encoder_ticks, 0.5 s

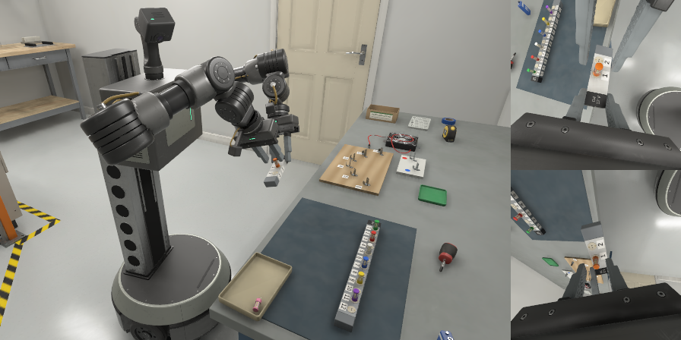R joints 115 51 -87 117 -70 13 79, 530 -220 180, 36 43 -83, -93 15 -32, 36. L joints 106 -5 -81 78 -71 4 -106, 542 -162 150, 21 -48 -85, -93 16 -32, 34. Torso joints 570. Camera 714 -1014 571, -25 85 -47, 96 28 0
3361,2627,1062,3374,1250,2200,2944,36,3256,1996,1130,2937,1244,2089,838,34,570

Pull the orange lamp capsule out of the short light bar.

3341,2621,1057,3380,1266,2171,2951,36,3255,1996,1130,2938,1244,2088,838,24,570
